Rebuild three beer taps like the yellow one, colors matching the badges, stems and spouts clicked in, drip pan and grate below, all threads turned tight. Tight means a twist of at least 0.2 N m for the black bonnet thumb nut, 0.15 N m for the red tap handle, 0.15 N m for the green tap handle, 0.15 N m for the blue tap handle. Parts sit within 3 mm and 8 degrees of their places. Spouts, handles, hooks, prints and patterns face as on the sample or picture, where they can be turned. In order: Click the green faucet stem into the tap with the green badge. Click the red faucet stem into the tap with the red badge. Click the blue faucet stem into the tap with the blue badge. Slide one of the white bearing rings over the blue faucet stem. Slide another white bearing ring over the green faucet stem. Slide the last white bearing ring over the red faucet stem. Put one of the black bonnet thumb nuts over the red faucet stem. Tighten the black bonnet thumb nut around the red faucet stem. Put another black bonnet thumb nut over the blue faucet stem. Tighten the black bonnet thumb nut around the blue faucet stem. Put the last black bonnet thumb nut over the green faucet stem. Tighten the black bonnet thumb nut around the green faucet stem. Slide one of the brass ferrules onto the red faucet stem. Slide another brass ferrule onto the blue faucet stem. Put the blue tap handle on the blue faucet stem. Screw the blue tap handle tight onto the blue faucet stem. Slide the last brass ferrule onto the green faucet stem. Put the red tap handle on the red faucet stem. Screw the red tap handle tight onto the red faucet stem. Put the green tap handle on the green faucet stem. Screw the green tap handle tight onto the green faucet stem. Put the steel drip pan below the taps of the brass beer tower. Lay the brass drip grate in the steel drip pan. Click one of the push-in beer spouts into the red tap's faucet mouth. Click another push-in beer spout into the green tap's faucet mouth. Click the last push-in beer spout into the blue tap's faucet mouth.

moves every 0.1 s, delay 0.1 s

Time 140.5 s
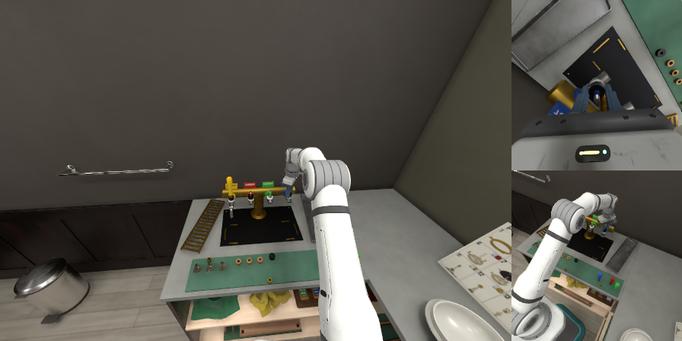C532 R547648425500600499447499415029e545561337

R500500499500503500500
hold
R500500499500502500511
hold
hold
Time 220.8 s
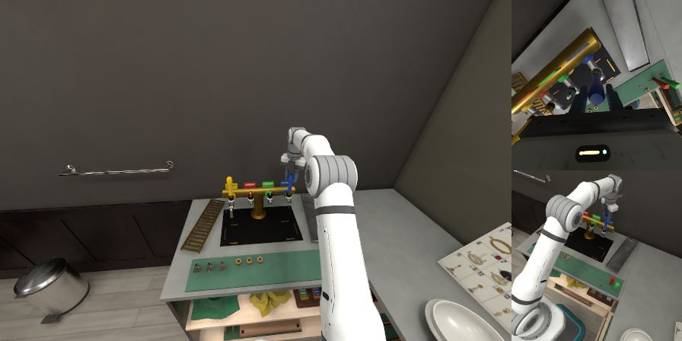C532 R547624425500600500594500465034e545555333

R500500500500441500500
R500499500500441500500
R500499500500442500500
R500499499500442499500
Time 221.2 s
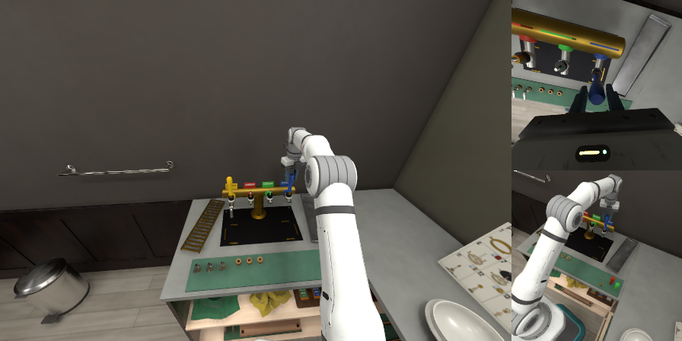C532 R547624425499600499582501558034e545556333

R500500499500441499500
R500500500500441500500
R500500500500442500500
R500500500500442500500
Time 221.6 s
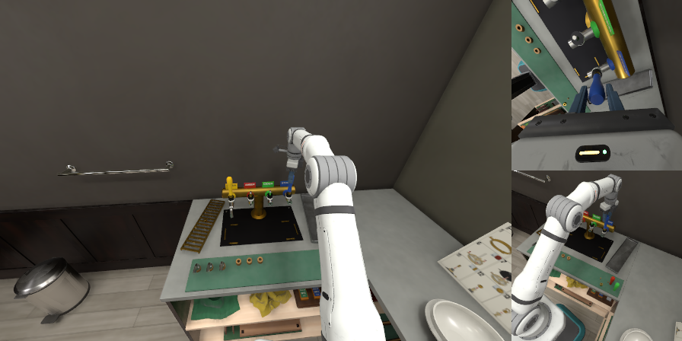C532 R547624425500600499520501598034e545556333

R500499499500442500500
R500499500500442500500
R500499500500441500500
R500500500500441500500
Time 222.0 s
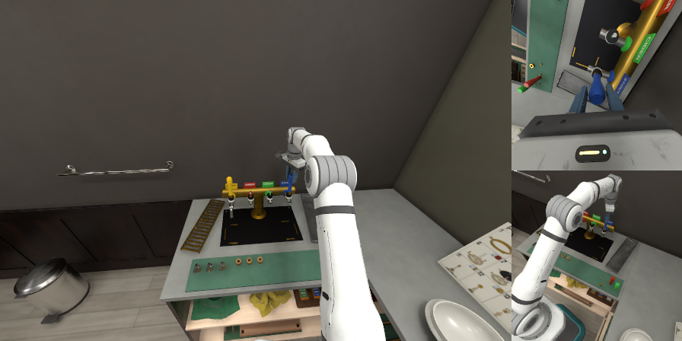C532 R547624425500600499439501579034e545555333

R500500500500446500466
R500500500500466500500
R500500499500487500500
hold
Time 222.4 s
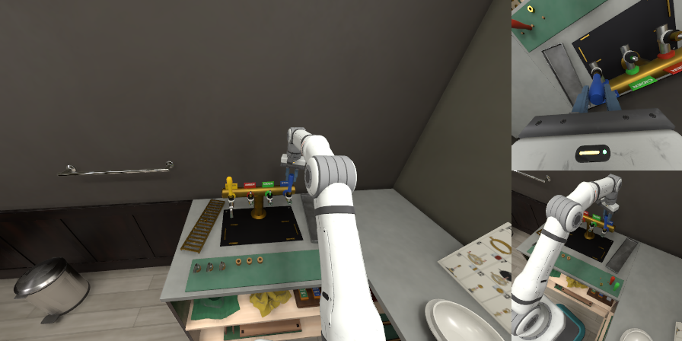C532 R547624425500600499404501528027e545555333

hold
hold
R500500500500524501500
R500500500500548501500
R500500500500558500500
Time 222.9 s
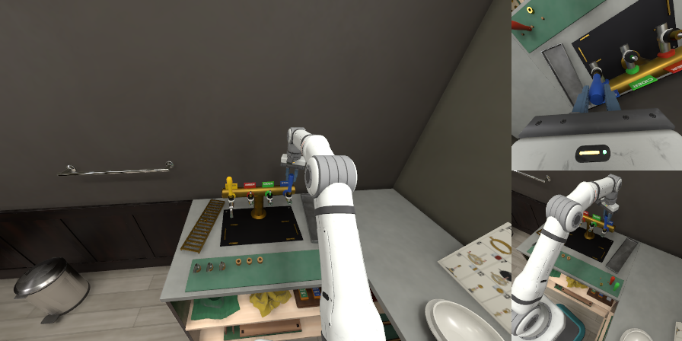C532 R547624425500600499413500549026e545555333

R500500500500559500500
R500500500500559500500
R500500500500559500500
R500500499500559500500
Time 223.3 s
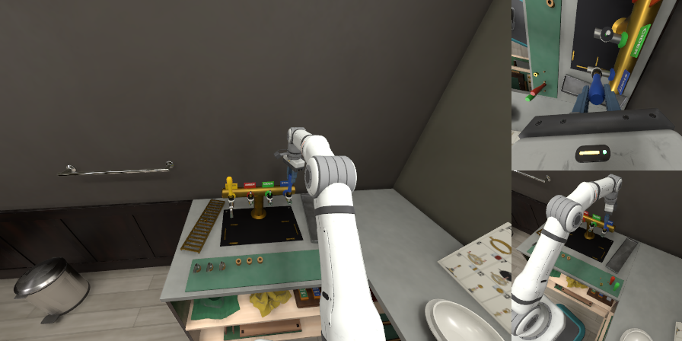C532 R547624425500600499481501598026e545556334

R500500499500559500500
R500500500500558500500
R500500500500558500500
R500500500500559500500
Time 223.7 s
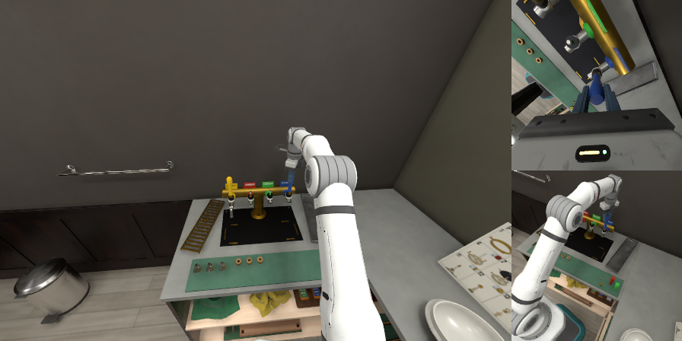C532 R547624425500600499553501585026e545556333

R500500499500559500500
R500500499500559500500
R500500499500559500500
R500500500500559500500
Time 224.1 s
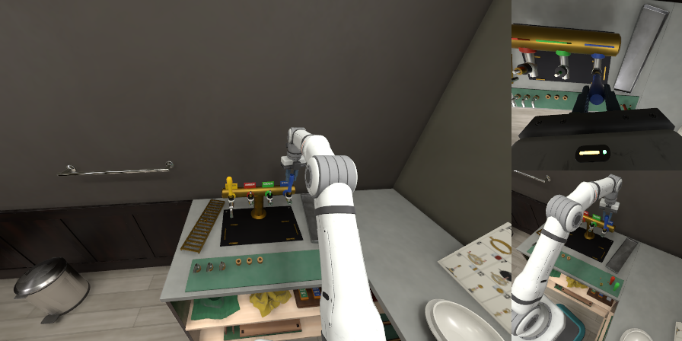C532 R547624425500600499599500514026e545555333

R500500500500559500500
R500500499500559500500
R500500499500559500500
R500500499499559500500
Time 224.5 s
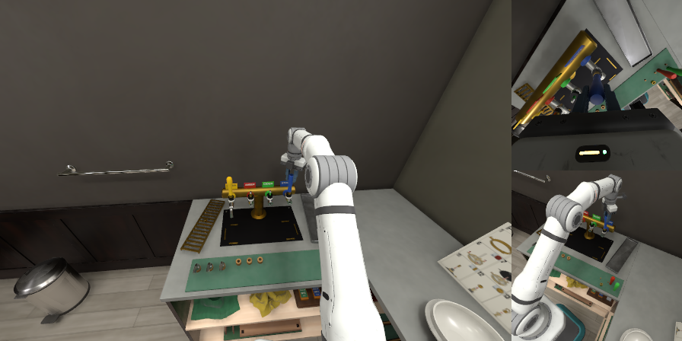C532 R547624425500600500567500426026e545555333

R500500499499558500500
R500500499500558500500
R500500499500559500500
R500500499499559500500
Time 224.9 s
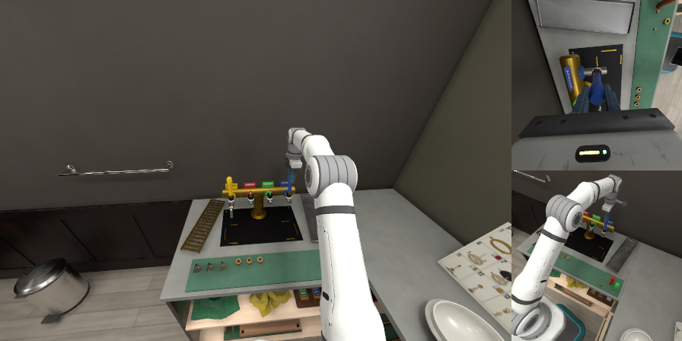C532 R547624425500600500498500400026e545555333

R500500499499557500500
R500500499500546500500
R500500499500534500500
R500500499499529500500
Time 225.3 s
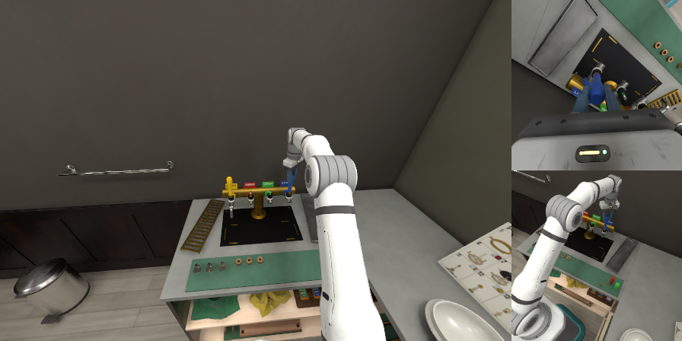C532 R547624425500600500428500431026e545555333

R500500499499526500500
R500500499500517500500
hold
hold
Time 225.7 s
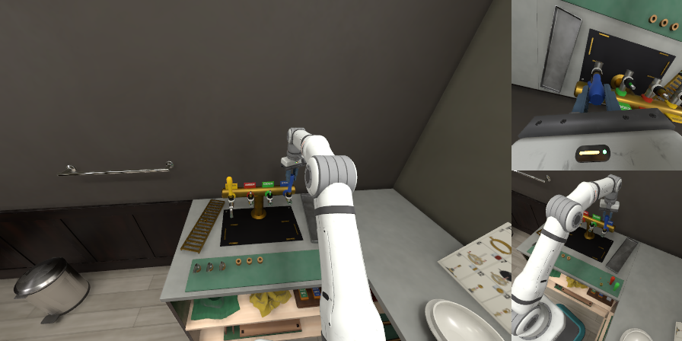C532 R547624425500600499409500458026e545555333

hold
R500500500500503500512
hold
hold
hold
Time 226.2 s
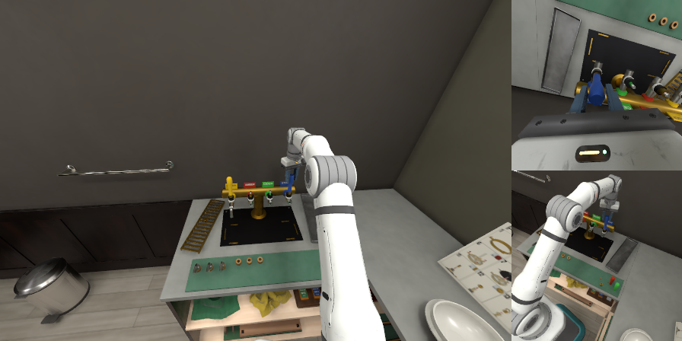C532 R547624425500600499408500460038e545555333

hold
hold
R500493500
R500485499500499500500
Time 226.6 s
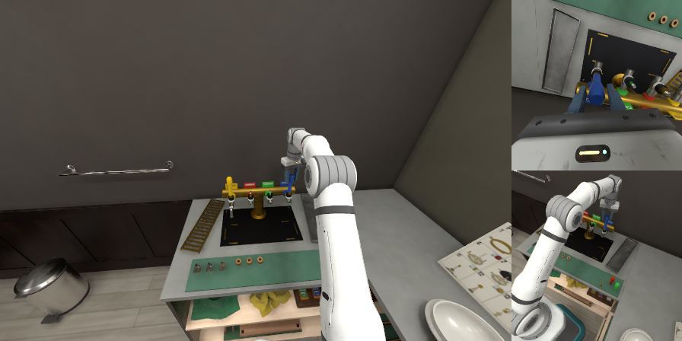C532 R547624425500600499408500461038e545555333

R502474495500496500500
R505472490500491500494
R512493478500479500500
R519520468500468500500
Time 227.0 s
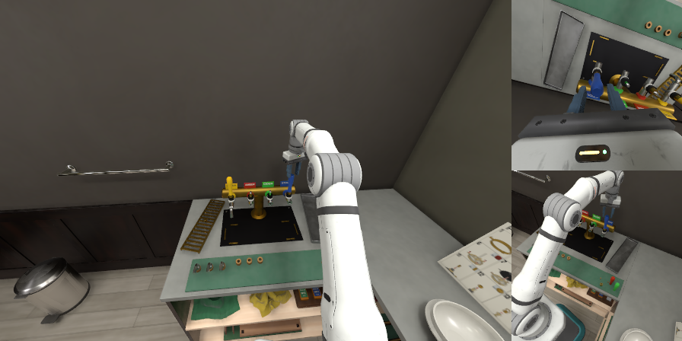C532 R548614422500600500413500451035e545553331

R522534462500464500500
R522537462500463500500
R522537462499462500500
R521537462499462500500
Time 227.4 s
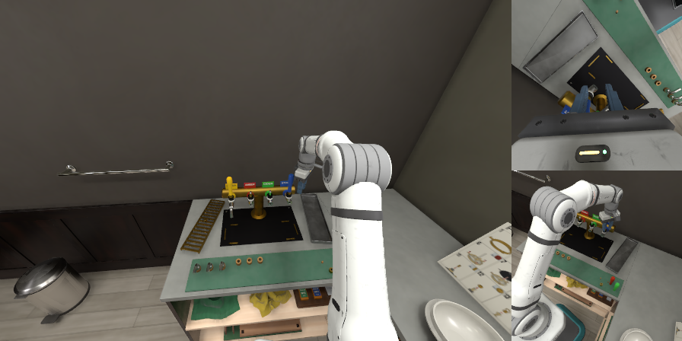C532 R558631404500600500456500410032e550541318

R521537462500462500500
R521537462500462500500
R522536462500463500500
R522537462500463500500
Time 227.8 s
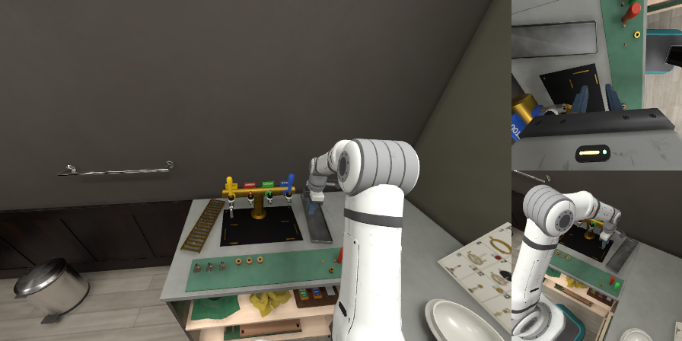C532 R568647388500600500510500400032e554537312

R522537462500462500500
R521537462499462500500
R522537462499462499500
R522537462500462499500
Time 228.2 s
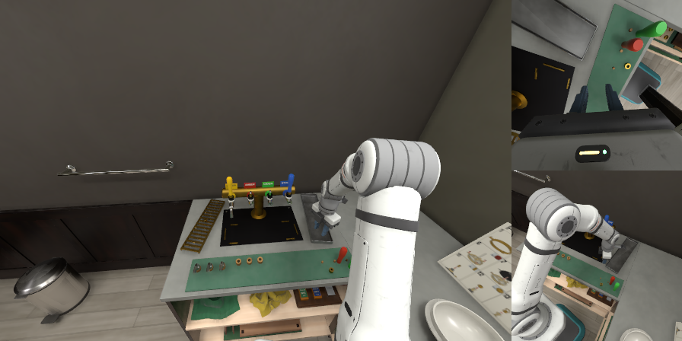C532 R575661374499600499555500417032e558537311

R521537462500462500500
R521537463500463500500
R518537469500469500500
R513535476500476500500
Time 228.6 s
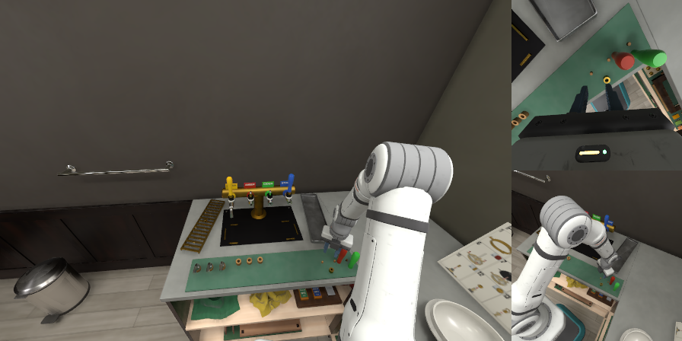C532 R585679357499600500592501462032e567541313

R507528486500486499500
R503518494500494499500
R501508498
hold
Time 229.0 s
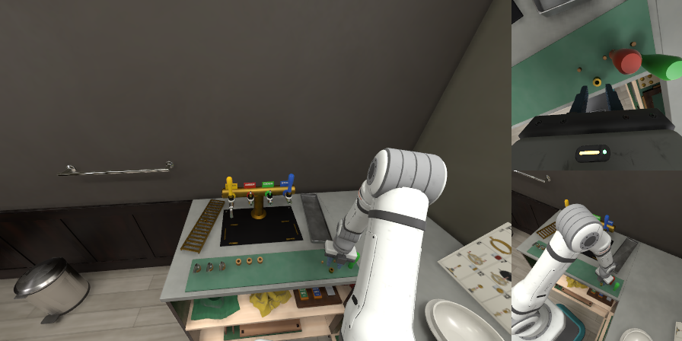C532 R587688353500600500597500475032e571545317

R500500500
hold
hold
R500505501
R500511501
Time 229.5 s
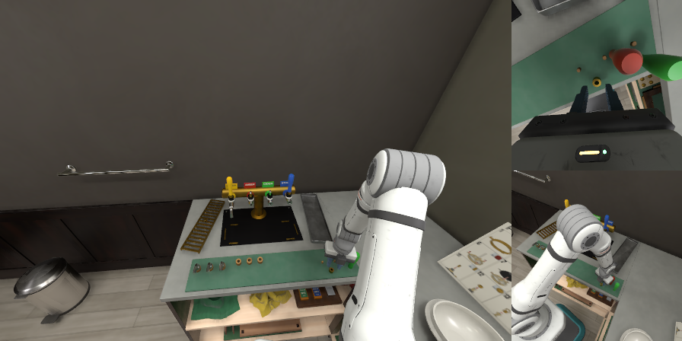C532 R587688353500600500597500474032e571545317

R500517501
R500520500
R500518500
R500514500
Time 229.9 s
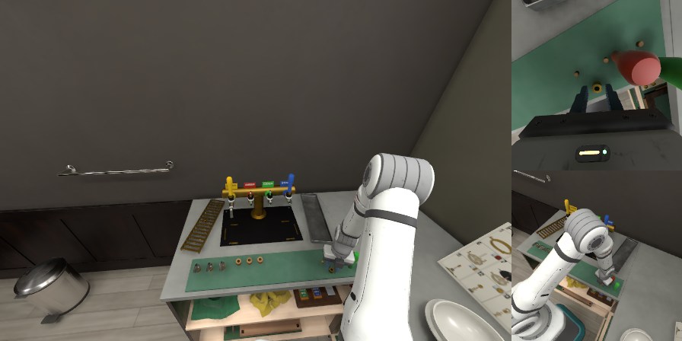C532 R587695353500600500597500474032e573550322

R500507500
R500502500
hold
R500500499500500500468
hold
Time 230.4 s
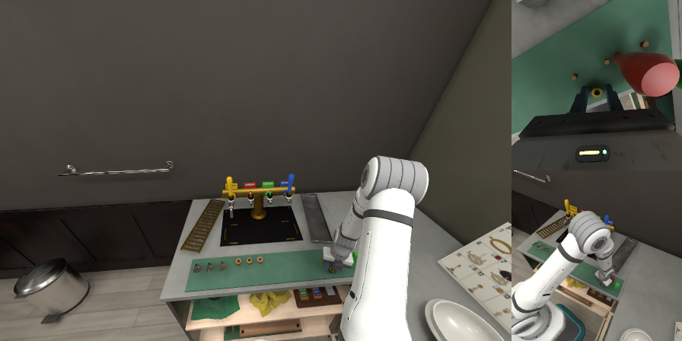C532 R587698353500600500597500474032e574552324

hold
hold
hold
hold
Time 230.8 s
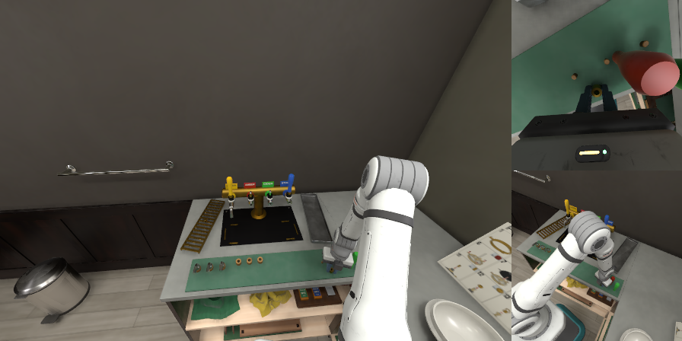C532 R587698353500600500597500474018e574552324

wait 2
R500492500
R499483502
R492471508
R484463517
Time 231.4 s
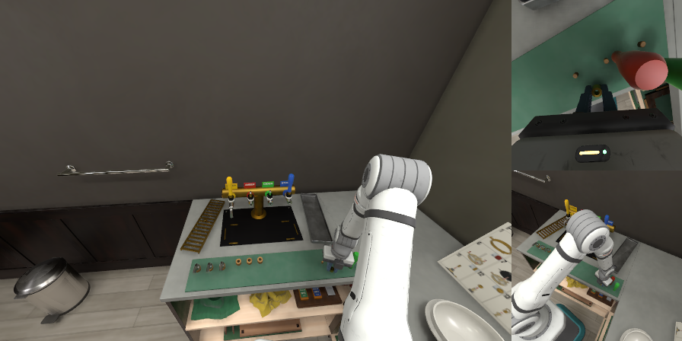C532 R587695353500600500597500474018e573550322

R474461528
R467464535
R463466538
R463466539
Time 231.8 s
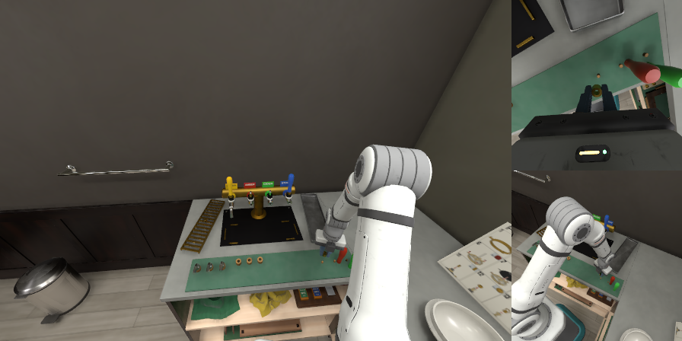C532 R577679364500600500597500474018e562542317

R463466538
R463466539
R463466539
R464466538
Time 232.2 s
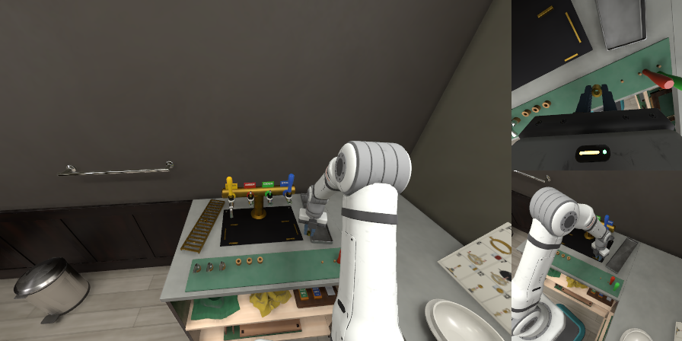C532 R561665381500600500597499474018e552540316

R464466538
R463466538
R463466539
R463466539
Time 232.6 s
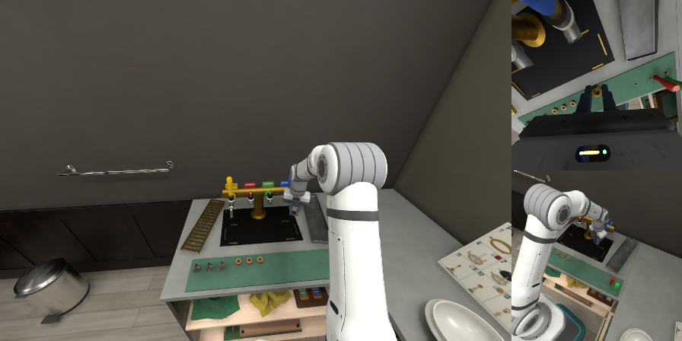C532 R544648399500600499597499474018e542543320

R464466538
R464468538
R466473536
R469480532
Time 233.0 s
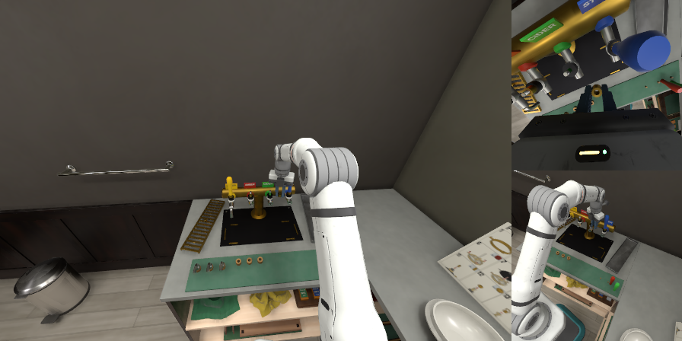C532 R530636414500600499597499474018e537548326

R481495521
R492508509
R499509502
hold
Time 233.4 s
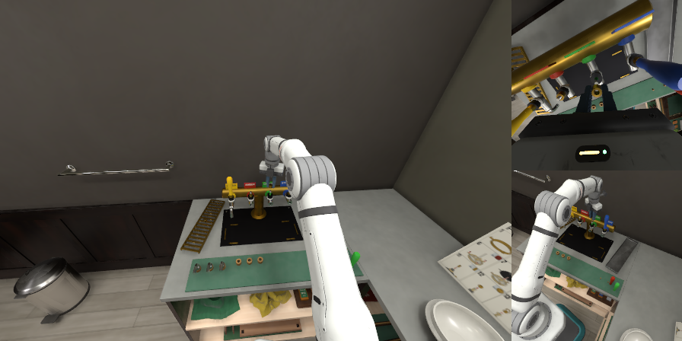C532 R522633423500600499597499474018e533556333

R500500500
hold
R500501500
R500505500
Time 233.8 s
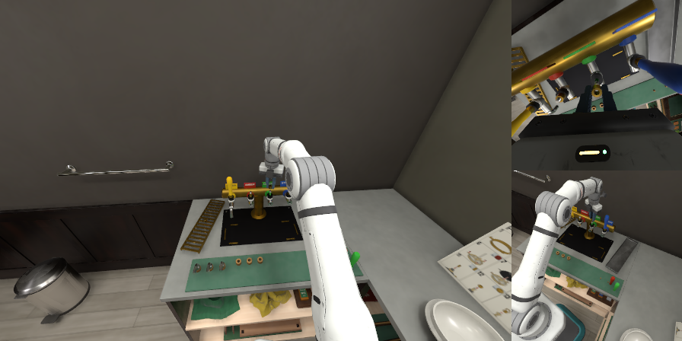C532 R521634423500600500597500474018e533556333

R500510499
R500512500
R500512500
R500514500
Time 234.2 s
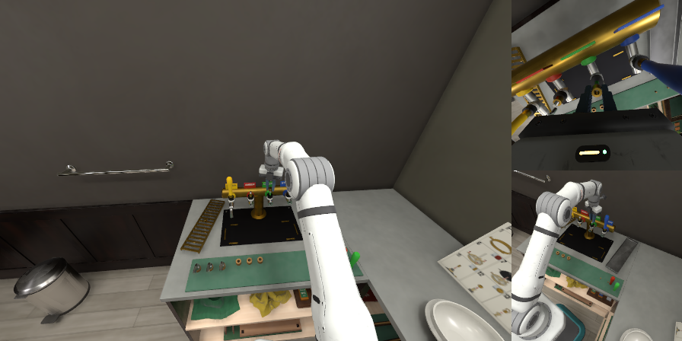C532 R521638423500600500597500474018e533557334

R500517499
R500515499
R500510500
hold
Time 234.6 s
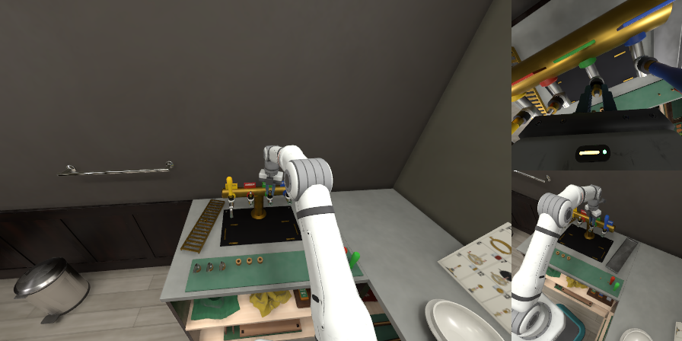C532 R521644423500600500597500474018e533559335

R500501500
hold
hold
R500501500500500500511
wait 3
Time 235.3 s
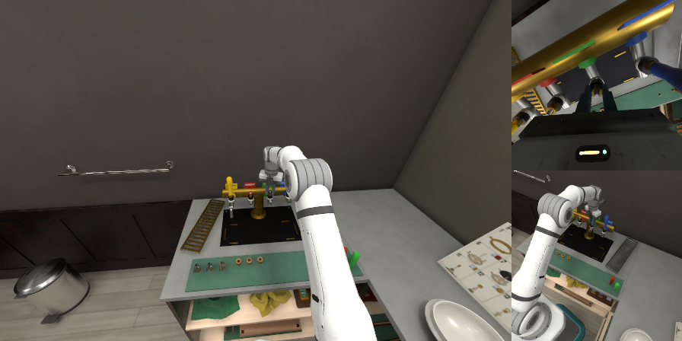C532 R521645423500600500597500474023e533559335

hold
hold
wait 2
R500493499
R501484499
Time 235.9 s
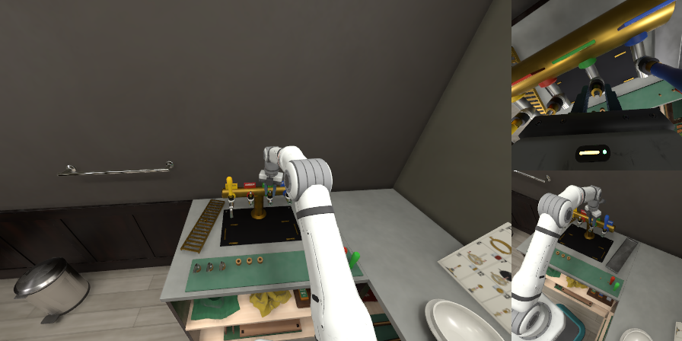C532 R521645423500600500597500474029e533559335

R504470497
R509464493500498500512
R524475482500494500500
R538494472500491500500
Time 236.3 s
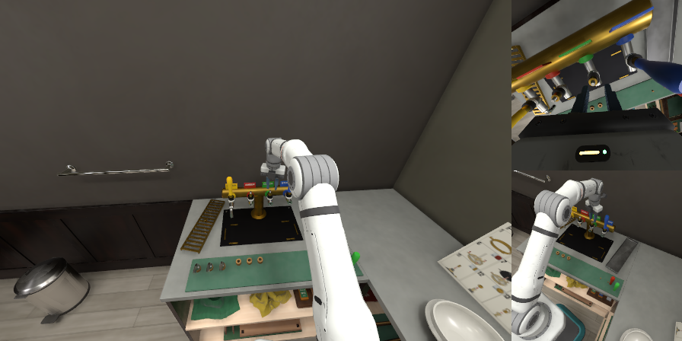C532 R524632421500600500597500476030e534555332

R545510467500491500500
R546519466499490500500
R545522466499490500500
R545522467500490500500
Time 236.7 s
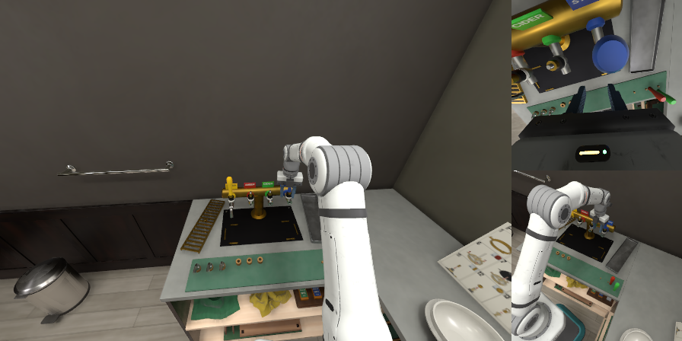C532 R545639405499600500600500492041e544543320

R545521466500490500500
R545522466500490499500
R545522467500490499500
R545522467499490499500
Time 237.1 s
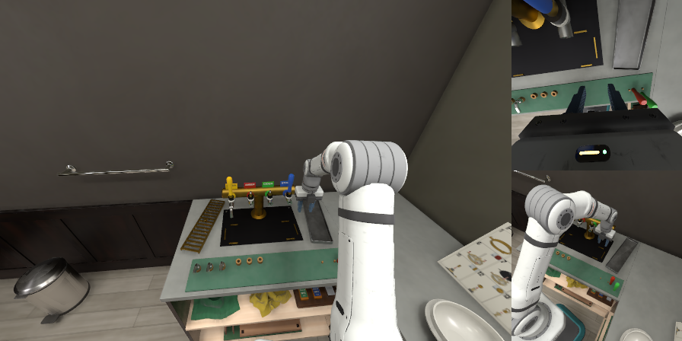C532 R562647393500600500600500506041e550539316

R545521467499491500500
R545522467500491500500
R545522466500490500500
R545521467500490499500
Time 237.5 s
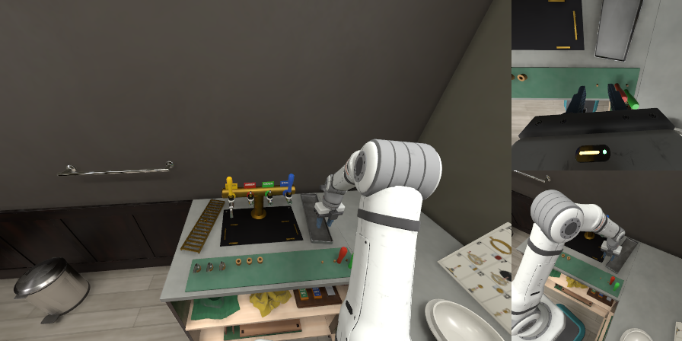C532 R581657378499600500598501520041e559538312

R541520470500491499500
R536518473500492499500
R526513480499494500500
R516507488499497500500
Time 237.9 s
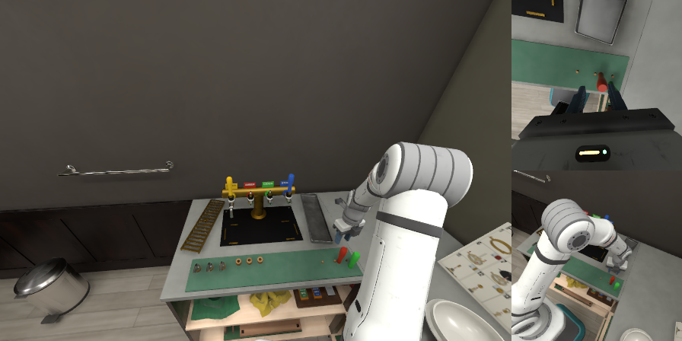C532 R598665366499600500595501532041e569538309

R507503495500499499500
hold
hold
R500499500500500500500
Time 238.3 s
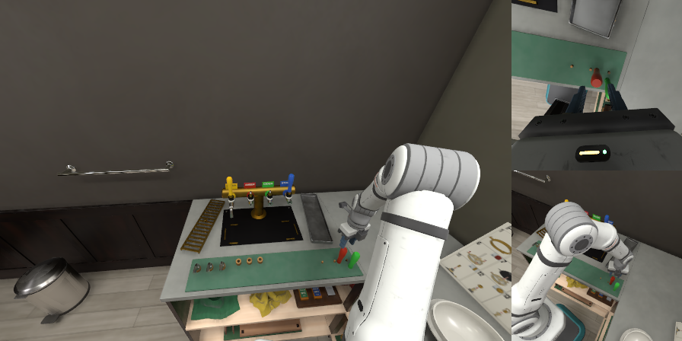C532 R601666364500600500594500534041e571539309

hold
hold
R500506500
R500513500
R499519500
